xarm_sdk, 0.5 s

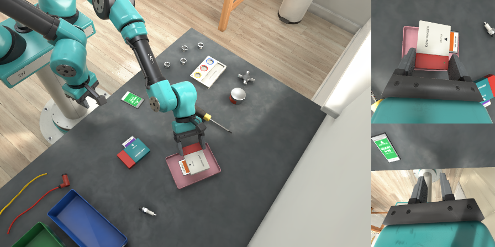R 579 -108 962, 1 0 -100, 17 -98 0, 30. L 935 21 876, 63 -39 -67, -52 -85 1, 70. Camera 1104 -303 1708, -26 40 -88, 77 64 7
right.set_servo_cartesian([578.6, -107.9, 961.9, 179.9, -0.5, 10.1])
right.set_gripper_position(271)
left.set_servo_cartesian([934.6, 20.5, 876.3, 179.3, -47.7, -30.9])
left.set_gripper_position(635)

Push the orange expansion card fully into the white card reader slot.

right.set_servo_cartesian([578.4, -108.2, 961.9, 179.9, -0.5, 10.1])
left.set_servo_cartesian([942.1, 20.7, 855.9, 179.6, -48.1, -30.1])
left.set_gripper_position(541)
